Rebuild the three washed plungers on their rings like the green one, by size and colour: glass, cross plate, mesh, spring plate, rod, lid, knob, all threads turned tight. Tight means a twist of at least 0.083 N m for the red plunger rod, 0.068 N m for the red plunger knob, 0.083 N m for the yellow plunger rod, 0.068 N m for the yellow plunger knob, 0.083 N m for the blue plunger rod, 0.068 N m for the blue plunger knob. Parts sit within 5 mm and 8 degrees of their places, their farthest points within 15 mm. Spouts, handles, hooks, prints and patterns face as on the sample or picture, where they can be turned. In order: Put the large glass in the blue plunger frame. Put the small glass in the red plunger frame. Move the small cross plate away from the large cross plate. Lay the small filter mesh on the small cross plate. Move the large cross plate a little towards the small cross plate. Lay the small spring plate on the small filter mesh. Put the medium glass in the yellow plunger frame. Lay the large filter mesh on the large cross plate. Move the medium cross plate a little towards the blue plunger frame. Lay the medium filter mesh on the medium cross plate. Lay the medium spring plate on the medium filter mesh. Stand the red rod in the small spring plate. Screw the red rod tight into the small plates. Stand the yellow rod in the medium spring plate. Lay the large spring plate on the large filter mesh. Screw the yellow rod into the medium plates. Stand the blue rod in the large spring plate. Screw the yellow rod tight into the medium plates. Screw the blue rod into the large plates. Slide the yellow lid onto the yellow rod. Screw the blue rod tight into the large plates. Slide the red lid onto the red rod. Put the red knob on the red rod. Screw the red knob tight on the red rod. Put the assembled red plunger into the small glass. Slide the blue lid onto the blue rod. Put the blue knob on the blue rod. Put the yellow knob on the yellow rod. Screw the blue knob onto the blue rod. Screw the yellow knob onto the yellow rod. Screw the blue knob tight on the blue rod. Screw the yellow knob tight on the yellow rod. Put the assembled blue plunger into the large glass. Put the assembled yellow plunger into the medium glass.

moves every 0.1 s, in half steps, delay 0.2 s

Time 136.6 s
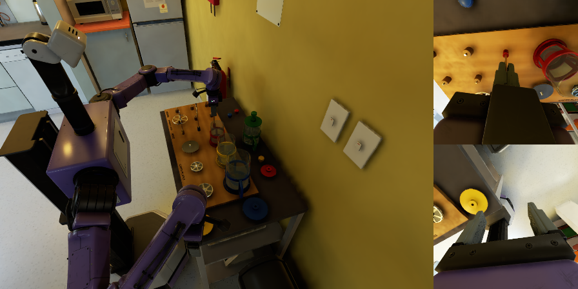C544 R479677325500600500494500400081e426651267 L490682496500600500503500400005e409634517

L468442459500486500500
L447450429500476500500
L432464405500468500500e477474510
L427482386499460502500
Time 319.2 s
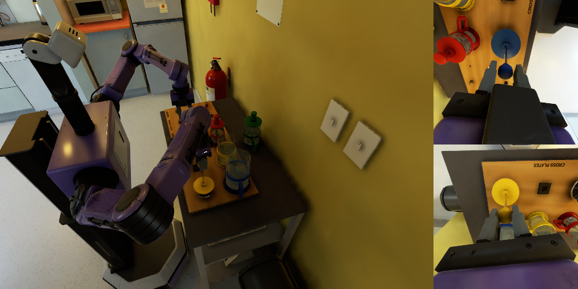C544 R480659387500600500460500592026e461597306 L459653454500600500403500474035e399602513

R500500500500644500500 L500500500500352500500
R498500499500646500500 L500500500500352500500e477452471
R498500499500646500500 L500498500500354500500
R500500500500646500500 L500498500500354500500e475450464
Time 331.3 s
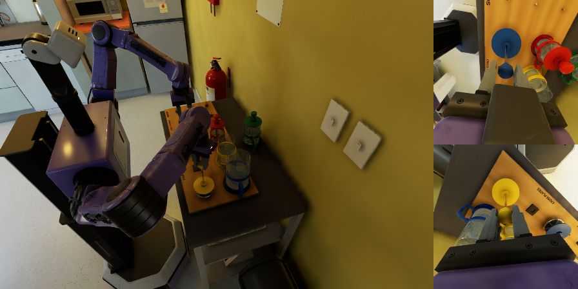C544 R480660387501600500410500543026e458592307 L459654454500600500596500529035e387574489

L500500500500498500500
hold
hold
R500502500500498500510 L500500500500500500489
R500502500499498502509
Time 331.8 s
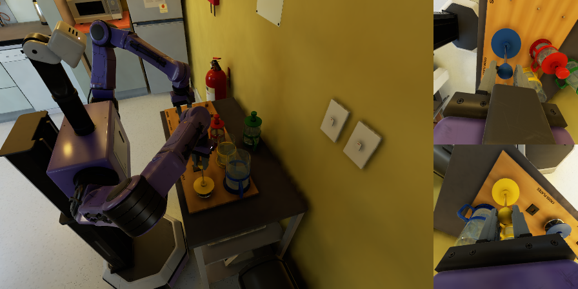C544 R480660387501600500410500543026e458592307 L459654454500600500594500535035e387573487

L500500500500500500496
hold
R500498500500496500500 L500500500500506500500
R500498500501474498500 L500500500500528500500e505510522
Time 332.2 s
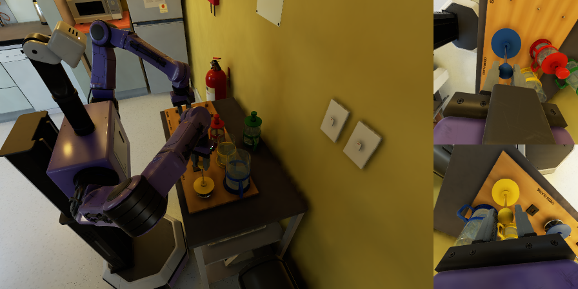C544 R480660387500600500409500542035e458592308 L459654454500600500594500535026e386573487

R500498500501444498500 L500500500500556500500
R500500500500408500500 L500500500500590500500e516534554
R500500500500380500500 L500500500500616500500
R500500500500364500500 L500500500500634500500e523552564
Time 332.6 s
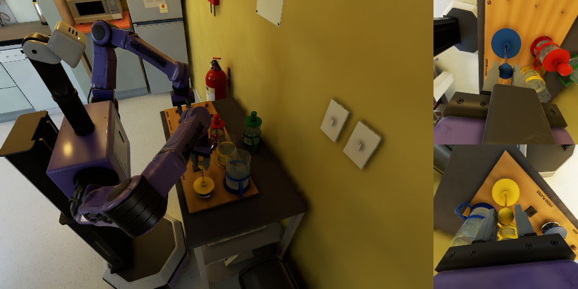C544 R480660387500600500405500532035e458592307 L459654454500600500597500524026e387574489

R500500500500356500500 L500500500500640500500
R500500500500354500500 L500500500500642500500e525556558
R500500500500352500500 L500500500499642502500
R500500500500352500500 L500500500499642502500e525556546
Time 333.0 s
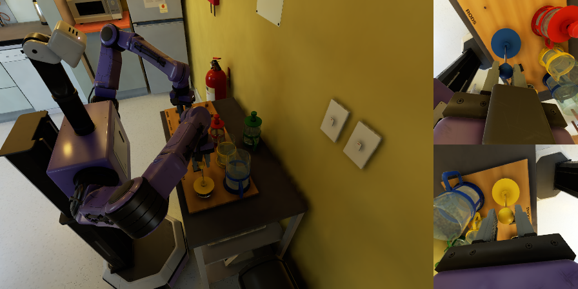C544 R480660387500600500406500465035e459593307 L459654454500600501591500458026e390581498

R500500500500352500500 L500500500499642502500
R500500500500354500500 L500500500500644500500e524554537
R500500500500354500500 L500500500500644500500
R500500500500354500500 L500500500500644500500e523550529
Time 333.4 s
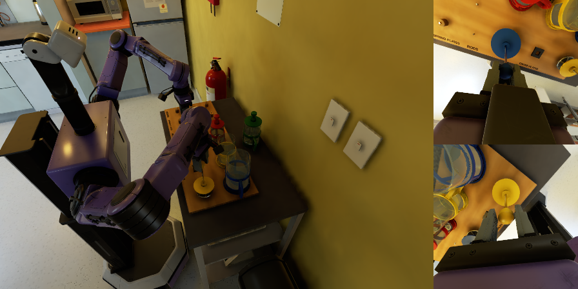C544 R480660387500600500461500408035e459594307 L459654454500600500534500406026e394590506

R500500500500354500500 L500500500500642500500
R498500499500352500500 L500500500500642500500e521548522
R498500499500352500500 L498500499500642500500
R498500499500352500500 L498500499500644500500e522548517
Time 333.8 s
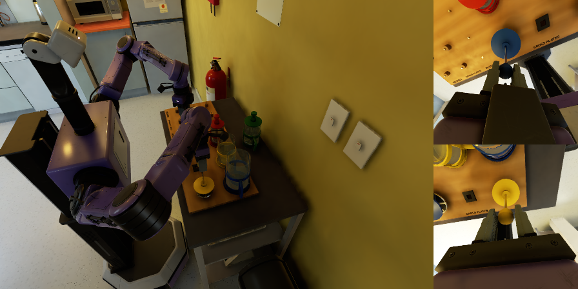C544 R480660387500600500539500408035e460595307 L459654454500600500457500410026e397598511

R500500500500354500500 L498500499500644500500
R500500500500354500500 L500500500500644500500e524548512
R500500500500354500500 L500500500500642500500
R500500500500354500500 L500500500500642500500
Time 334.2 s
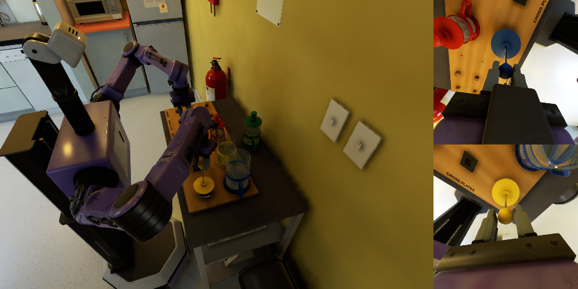C544 R480660387500600500594500465035e460596306 L459654454500600500406500466026e401605514

R500498500500354500500 L500498500500642500500e519542508
R500498500500354500500 L500498500500644500500
R500500500500352500500 L500498500500644500500e522546505
R500500500500352500500 L500500500500644500500
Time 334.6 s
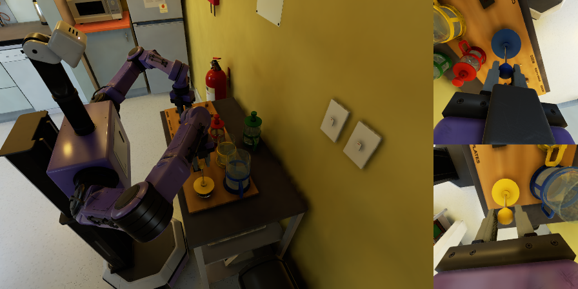C544 R480660387500600500590500543035e461596306 L459654454500600500410500543026e403612516

R500500500500352500500 L498500499500642500500
R500500500499354502500 L498500499500642500500e521544499
R498500499499356502500 L498498499500642500500
R498500499499372502500 L500498500500644500500e522550497
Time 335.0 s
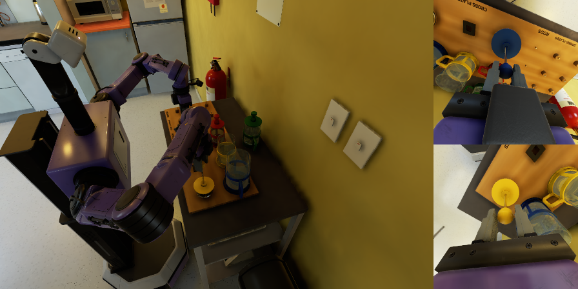C544 R480660387501600500531500595035e461597306 L459654454500600500467500594026e407619516

R498500499500392500500 L500498500500644500500
R500500500500430500500 L500500500500644500500
R500500500 L500500500500642500500e510524497
L500500500500642500500
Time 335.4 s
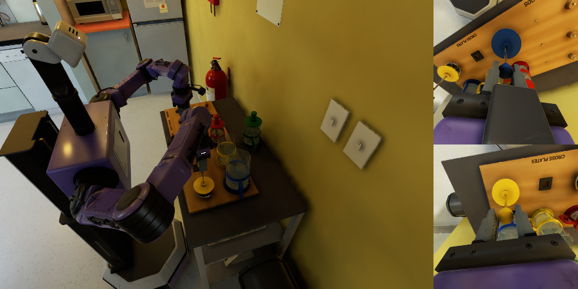C544 R480660387500600500460500592035e461597306 L459654454500600500544500590026e410626516

L500498500500640500500
L500498500500626500500
R498500499500500500500 L500498500500604500500
L500498500500568500500
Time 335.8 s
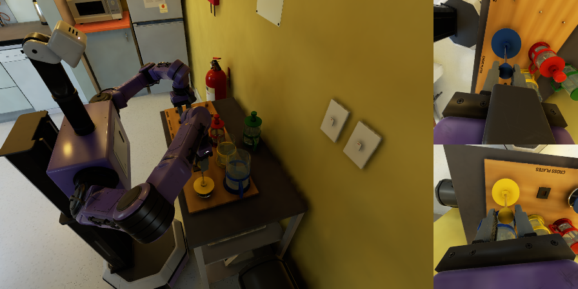C544 R480660387500600500446500584035e461597306 L459654454500600500594500533026e412630516

L498498499500538500500
hold
hold
hold
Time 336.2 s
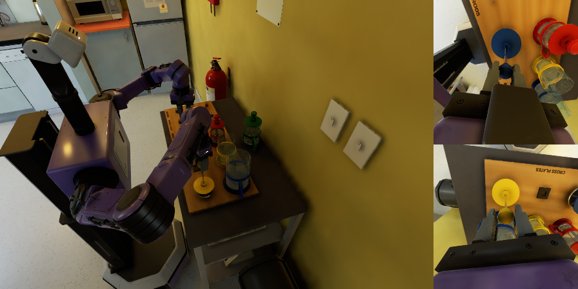C544 R480660387500600500445500584035e461597306 L459654454500600500599500488026e413634515

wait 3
L498498499
hold
hold
R500498500500500500489 L498498499500502500510
L498498499500502500509
hold
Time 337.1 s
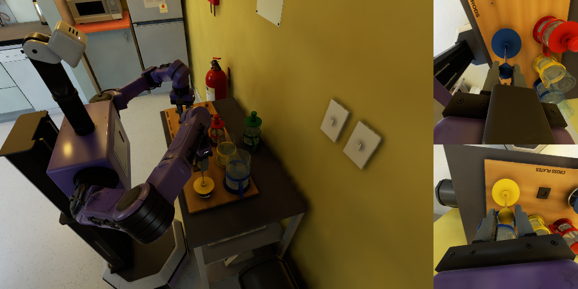C544 R480660387500600500446500584035e461597306 L459654454500600500599500486026e413634515

R500498500500500500496
hold
hold
R500500500500514500500 L500500500500486500500
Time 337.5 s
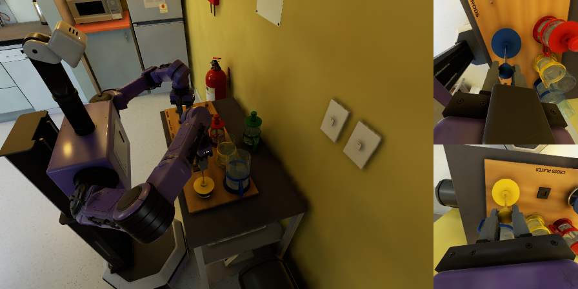C544 R480660387500600500445500584026e461597306 L459654454500600500599500486035e413634515

R500500500500540500500 L500500500500462500500
R500500500500574500500 L500500500500428500500
R498498499500606500500 L500498500500396500500
R498498499500628500500 L500498500500374500500e483464509
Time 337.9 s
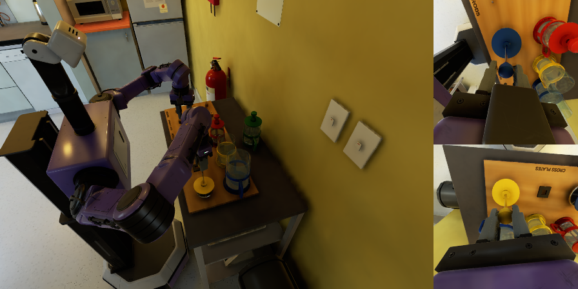C544 R480660387500600500451500587026e461597306 L459654454500600500600500491035e413633515

R500498500500640500500 L500498500498364499500
R499498502500644500500 L499500502500360500500
R499500502500646500500 L499500502500360500500
R499500502498646499500 L500500500500368500500
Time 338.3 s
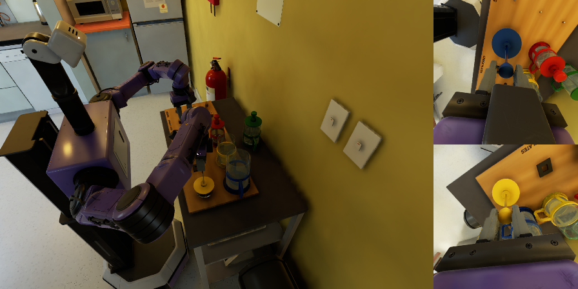C544 R480660387500600500511500599026e461597306 L459653454500600500586500551035e411627516

R500500500500646497500 L500498500501384498500e483466502
R500498500501644498500 L500500500501414498500
R500498500501644498500 L500500500500450500500
R500498500500644500500 L500500500500478500489
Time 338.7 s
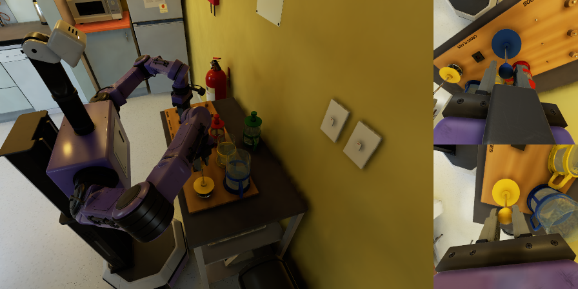C544 R480660387500600500579500561026e461596306 L459653454500600500530500595035e407620516

R500498500500646500500
R500498500500646500500 L500500500500510500500
R500498500498646499500 L500500500500528500496
R500498500498646499500 L500500500500552500500
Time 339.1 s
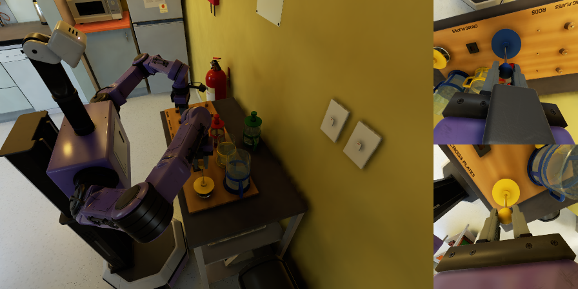C544 R480660387500600500599500486026e461596306 L459653454500600500508500600026e407619516

R500500500498646499500 L500500500500576500500
R500500500498646499500 L500500500500584500500
R500500500500646500500e493490502 L498500499500582500500
R500498500500646500500 L498500499500562500500
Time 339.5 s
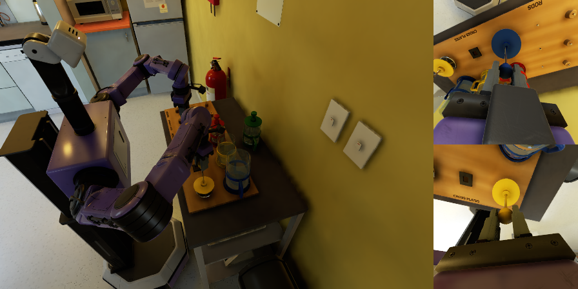C544 R480660388500600500559500419026e460596306 L459653454500600500529500596026e407620516

R498498499500646500500 L498500499500540500500
R498498499500644500500
R498498499500644500500
R500498500500646500500
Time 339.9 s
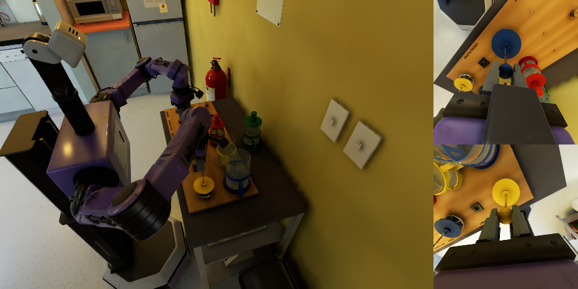C544 R480660388500600500483500401026e459595307 L459653454500600500561500579027e409623516

R500498500499646502500
R500498500499636502500
R500498500500620500500
R500498500500588500500
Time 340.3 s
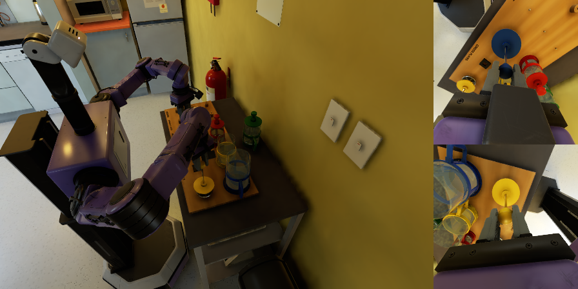C544 R480660387500600500418500443026e459594307 L459653454500600500563500577026e409623516

R498498499500554500500
hold
hold
hold
